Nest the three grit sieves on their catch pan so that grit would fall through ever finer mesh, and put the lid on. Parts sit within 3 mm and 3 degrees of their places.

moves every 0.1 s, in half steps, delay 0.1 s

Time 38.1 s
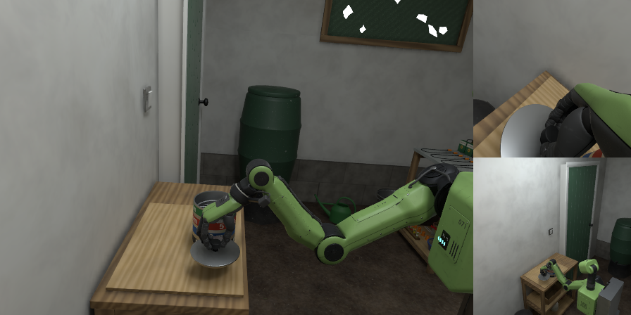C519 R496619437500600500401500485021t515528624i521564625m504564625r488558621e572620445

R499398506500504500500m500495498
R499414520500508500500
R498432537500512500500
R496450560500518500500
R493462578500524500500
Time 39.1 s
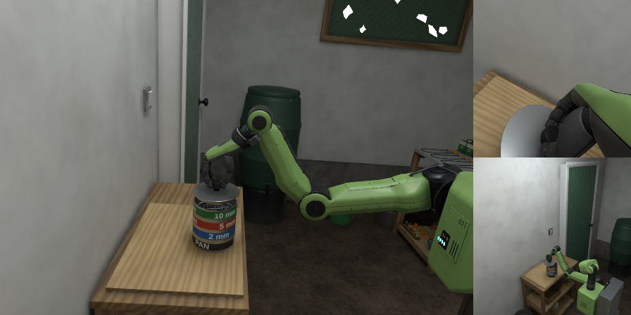C519 R493593469500600500402500518021t515529624i521564626m504564625r488558621e564600464

R498526547500512500500
R498536527500508500500
R500536514500504500500
R501522504
hold
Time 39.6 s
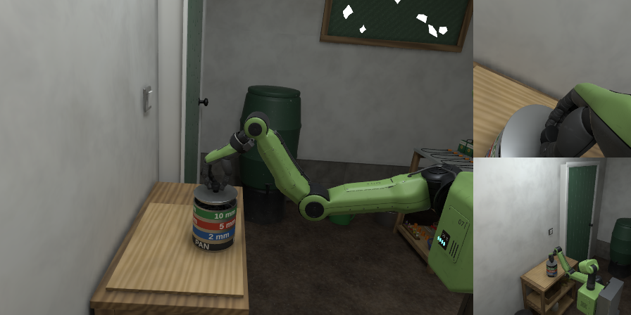C519 R493601476500600500403500525021t515529624i521564626m504564625r488558621e566605468

R502498500500500500500
hold
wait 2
R500504502498504502500
R502508502497508505500
R502510502497508505500
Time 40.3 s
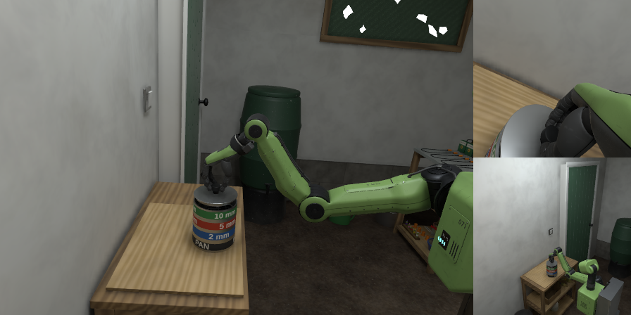C519 R493602476499600499404499527021t515529624i521564626m504564625r488558621e567606468

R502508500
R500512500
R500514500
R500514500
R500512500
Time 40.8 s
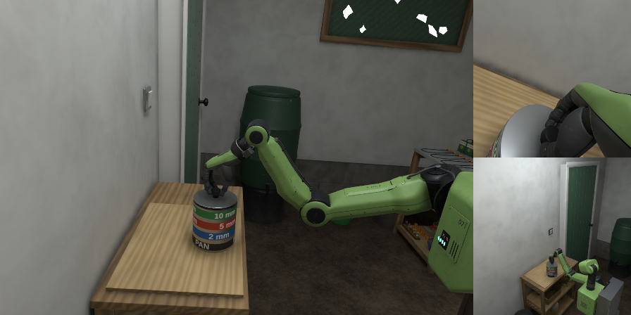C519 R493605476498600498404498529021t515529624i521564626m504564625r488558621e568610468

R502508500
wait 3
Rt501508498i500494498m500497499
R500498500t500499500i500499500m500499500
Rt500498500i500502500m500502500r500502500
Rt500498500i500503500m500503500r500503500
Rt500497500i500504500m500504500r500505500
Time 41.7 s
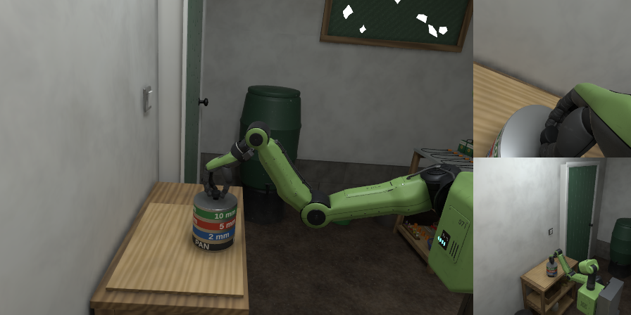C519 R493606476498600498404498529024t515526624i521566626m504565625r488559621e568610468

Rt500493500i500508500m500508500r500511500
R500500500t500491500i500509500m500510500r500511500
Rt500493500r500512500
Rm500504500r500508500
Rt500501500i500499500m500499500r500504500
